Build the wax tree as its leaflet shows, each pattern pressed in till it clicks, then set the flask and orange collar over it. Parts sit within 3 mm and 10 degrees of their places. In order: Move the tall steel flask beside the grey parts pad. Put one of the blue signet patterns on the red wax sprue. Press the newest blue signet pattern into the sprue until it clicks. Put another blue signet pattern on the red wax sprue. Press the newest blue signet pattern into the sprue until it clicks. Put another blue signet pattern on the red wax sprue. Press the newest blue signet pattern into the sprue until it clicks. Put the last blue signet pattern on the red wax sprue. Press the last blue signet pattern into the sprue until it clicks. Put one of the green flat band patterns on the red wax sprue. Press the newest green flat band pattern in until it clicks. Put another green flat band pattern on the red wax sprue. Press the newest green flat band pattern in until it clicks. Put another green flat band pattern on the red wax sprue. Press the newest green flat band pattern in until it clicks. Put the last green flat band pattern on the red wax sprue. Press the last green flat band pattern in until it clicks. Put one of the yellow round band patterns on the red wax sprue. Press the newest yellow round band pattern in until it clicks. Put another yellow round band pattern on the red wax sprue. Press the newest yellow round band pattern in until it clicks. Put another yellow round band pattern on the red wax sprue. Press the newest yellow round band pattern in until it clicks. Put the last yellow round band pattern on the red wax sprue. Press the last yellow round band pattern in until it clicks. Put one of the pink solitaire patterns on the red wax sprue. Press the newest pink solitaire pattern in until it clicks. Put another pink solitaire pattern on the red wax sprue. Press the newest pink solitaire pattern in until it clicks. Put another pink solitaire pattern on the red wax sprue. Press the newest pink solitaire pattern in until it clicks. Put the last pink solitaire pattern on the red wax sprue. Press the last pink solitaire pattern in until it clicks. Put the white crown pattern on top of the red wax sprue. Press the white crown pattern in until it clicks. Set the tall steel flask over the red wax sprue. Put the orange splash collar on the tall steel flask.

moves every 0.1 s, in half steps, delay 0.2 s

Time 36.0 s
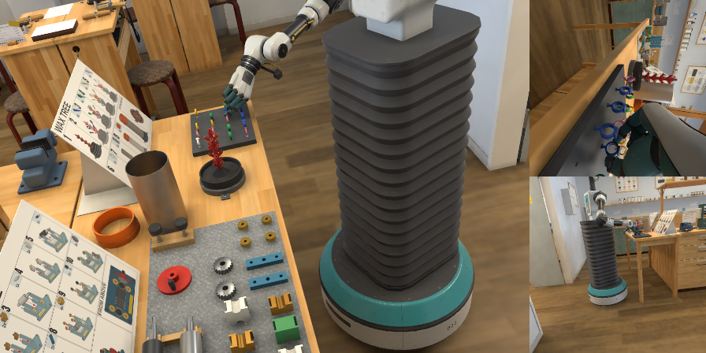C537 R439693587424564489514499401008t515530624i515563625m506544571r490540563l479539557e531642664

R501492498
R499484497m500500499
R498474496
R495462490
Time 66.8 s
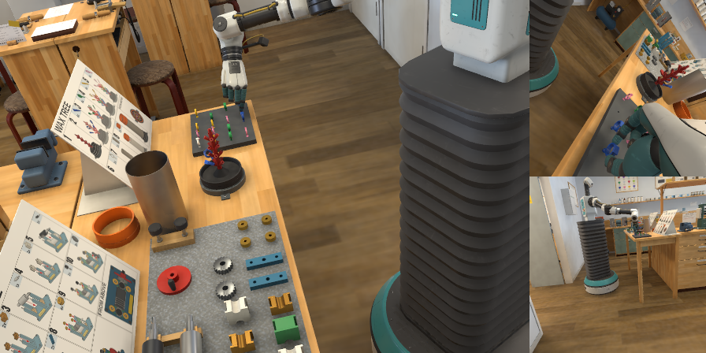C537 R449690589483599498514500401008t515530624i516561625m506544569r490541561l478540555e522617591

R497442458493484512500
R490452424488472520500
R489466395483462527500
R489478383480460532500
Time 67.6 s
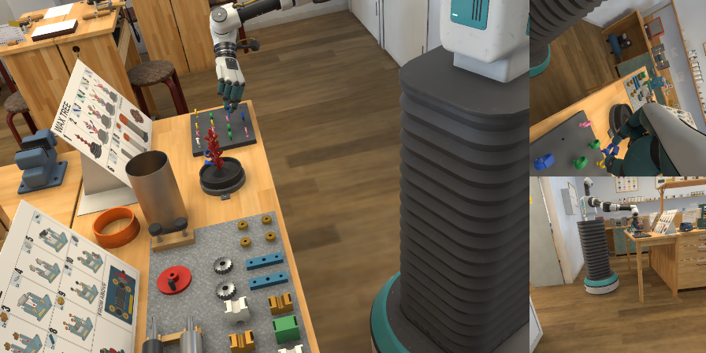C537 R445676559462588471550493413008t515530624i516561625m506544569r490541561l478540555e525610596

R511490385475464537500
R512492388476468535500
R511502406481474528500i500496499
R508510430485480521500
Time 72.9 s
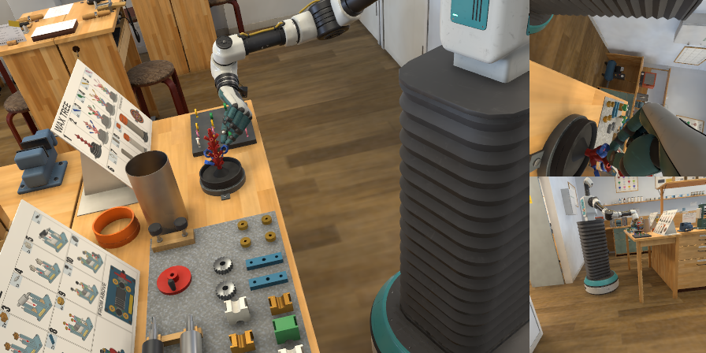C537 R446677520451557434580500440000t515538624i517551625m506543574r490540566l479539560e524630582

R496506491t501508497i501492497m500500498r500500498l500500499
R497508489t501512496i502488496m500500497r500500497l500500497
R494512487i502488496m500500497
R491514488t502512496m500500497r500500497l501500497
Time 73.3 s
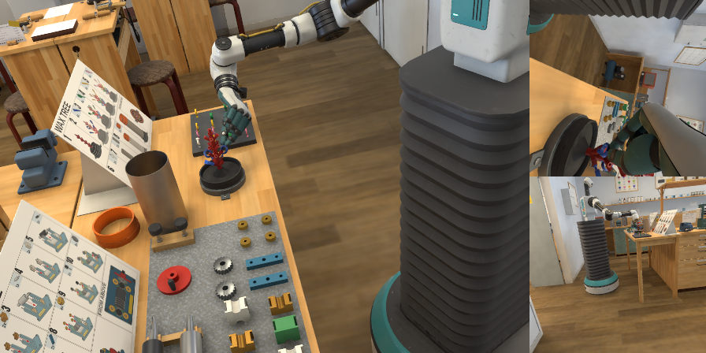C537 R446677520451557434580500441000t515540624i517551625m506543573r490540565l479539559e523632581

Ri502488496m500500497r500500497
Rm500500497l501501498
Rm500500497r500500497l500500498
R494512487501502498500t502505499i500498499r499501498l500501498
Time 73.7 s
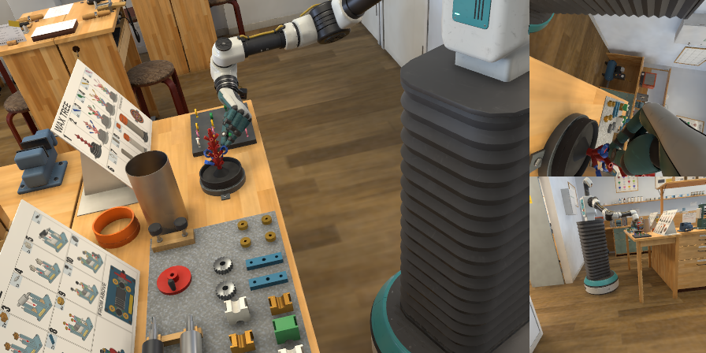C537 R445677520451557434580500441000t513541624i517550625m506543569r491540562l479539556e523632579

Rm500501501r499501500l499500500
Rm500500503r500501502l500500502
R495506492t502506499i500497499m500500504r500500503l500499503
R503494499t503507499i501496499m500500503r500500503l501499503
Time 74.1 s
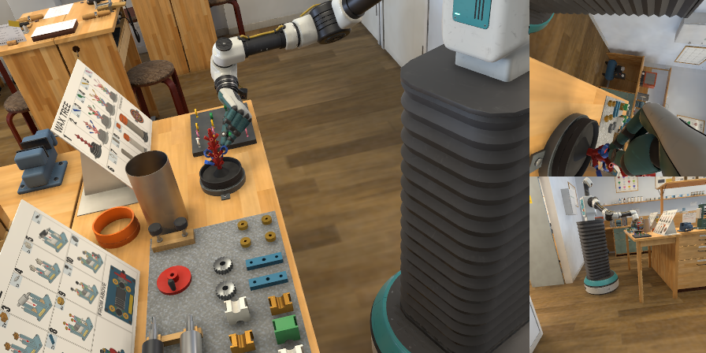C537 R445678520451557434580500440000t513540624i517550625m506544568r490540560l478540554e523632579

R509486508t502505499i500498500m500500502
R514480516t501498500i499505501m500500502r500500502l500500502
R519476530503504495500t501489499i498513500m500500503r500500502l500500502
R520480552509512485500t501487499i498516500r500500502
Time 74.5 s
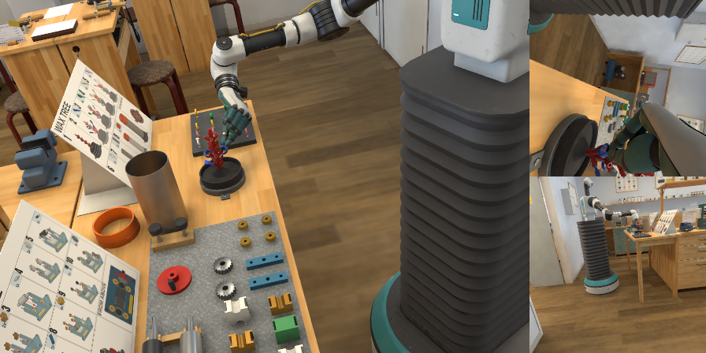C537 R446677520451558435580500440000t514540625i517551625m506543571r490540563l479539557e524630582

R516490570516522474500
R510498583522532464500
R506504590526538457500
R503506591527538456500i500501500
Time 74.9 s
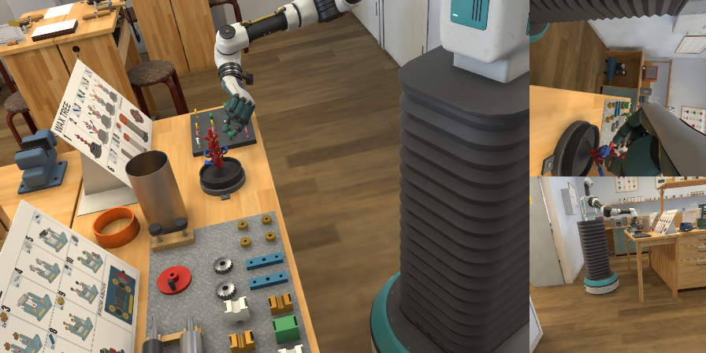C537 R449674530452566443574496433011t515528624i515565625m506544574r490540566l479539559e526620592

R500508592525538455500
R500510592525538455500
R501510590527538456500
R501512590529538457500
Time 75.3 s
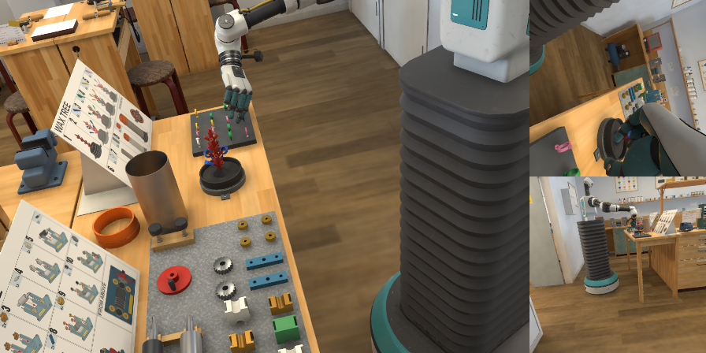C537 R450677553467590471548490413014t515527624i515567625m506544574r490540566l479539559e526610597

R500514580527534460500
R501516568521528466500
R502518546515520476500
R504520524510510487500
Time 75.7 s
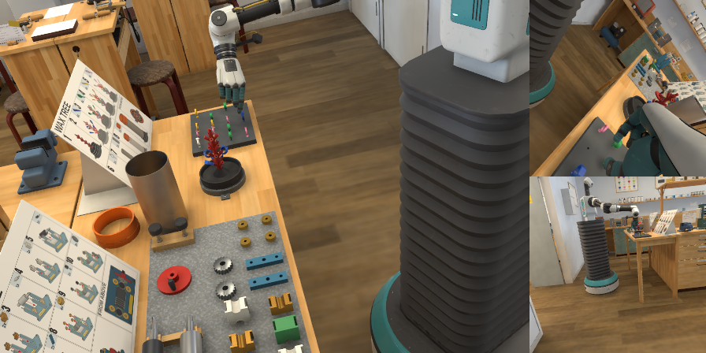C537 R450680571488599493524495403014t515526624i515567625m506544574r490540566l479539559e523614594

R505516508505504496500
hold
hold
hold
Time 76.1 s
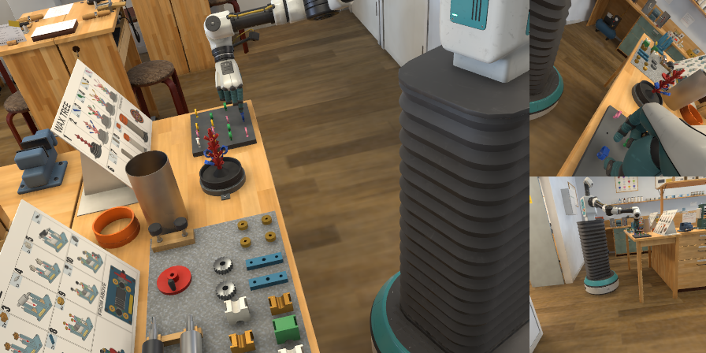C537 R451685578500600500514500401014t515526624i515567625m506544574r490540566l479539559e520619588

hold
hold
R505496496
hold
hold
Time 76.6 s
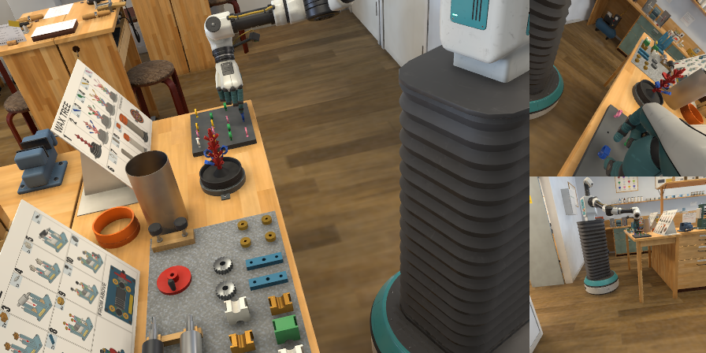C537 R451685578500600500514500401014t515526624i515567625m506544574r490540566l479539559e520619588

hold
R504508498
R504520498
R502524497
R501522498i500499500
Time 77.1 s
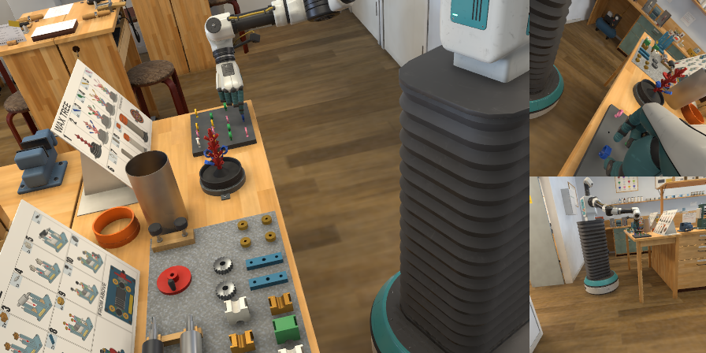C537 R451687578500600500514500401014t515526624i515567625m506544574r490540566l479539559e520619587

R504516498t500504499i500495499m500500499r500500499l500500499
R505508496t500504500i500495500m500500501r500500501l500500501
R504500498i500496500m500500501
Rt500502501i500496501m500500501r500500501
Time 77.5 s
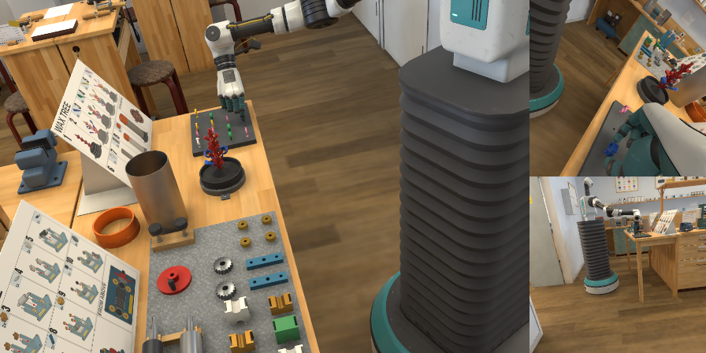C537 R451692578500600500514500401010t515528624i515564625m506544574r490540565l478539559e518622583

Rt501500500i500498499
R507498497501500498500t500502499i500496498m500500497r500500498l501500498
R505498499t500503499r500500497
R504496498t500506499i501495499m500500497r500500497l501500497
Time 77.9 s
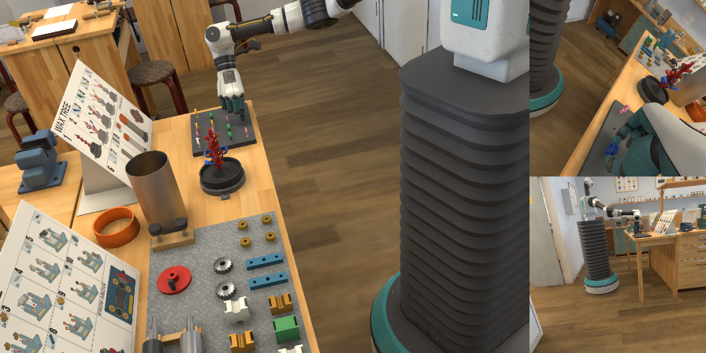C537 R451692578500600500514500401008t515529624i515561625m506544575r490540566l478539560e518623583

R504494498m500500497r500500497l500500497
R504490498m500500497
R505482499m500500497r500501498l500501498
R504472498
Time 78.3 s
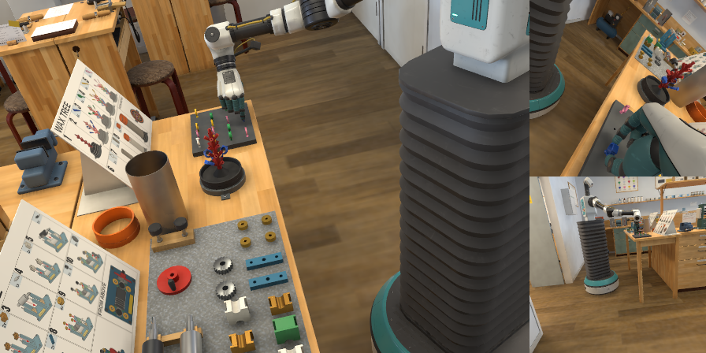C537 R451692578501600500514500401007t515530624i516561625m506544571r490540563l479539556e518623582

R510466492
R516464482502500501500
R521466459509500501500
R522464436517502499500
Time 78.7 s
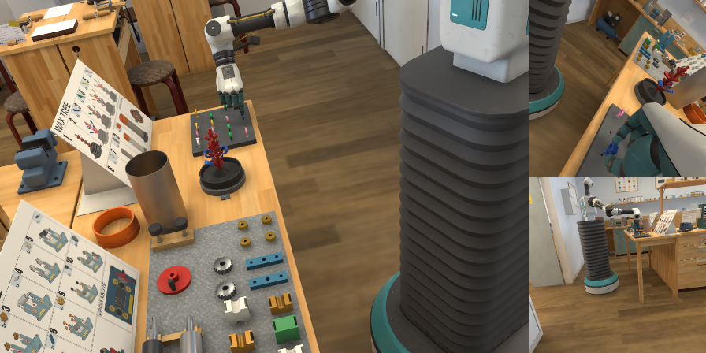C537 R452686576500600501514501401007t515530624i516561625m507544568r490541561l479540555e521619589

R522462417527506502500
R520458406534508506500
R515458399534510514500
R511456394532514524500
